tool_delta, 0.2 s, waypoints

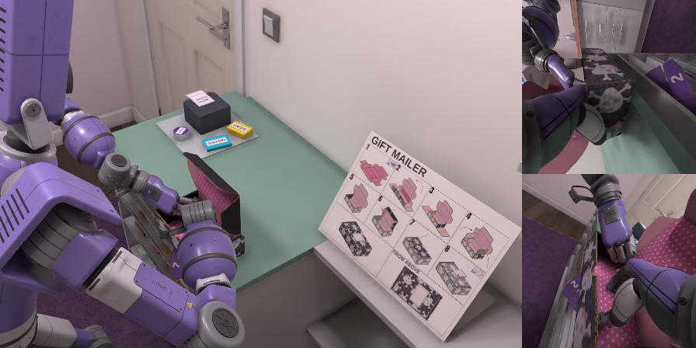R -152 1000 931, 7 100 3, -19 -1 98, 46, tips 16 16 124, 20 77 126, 4 77 126, -13 78 122. L -192 990 1060, 64 60 48, -60 0 80, 4, tips 13 -36 123, 21 -55 123, 4 -55 124, -12 -56 120. Base. Camera 1817, 0 64 77, 100 -1 0

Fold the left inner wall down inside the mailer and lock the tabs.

R500495513502500500503t501498501i502502501m500500500r500500500 L507494506500500500497t506473488i499509496m500507497r500501500 B500499499
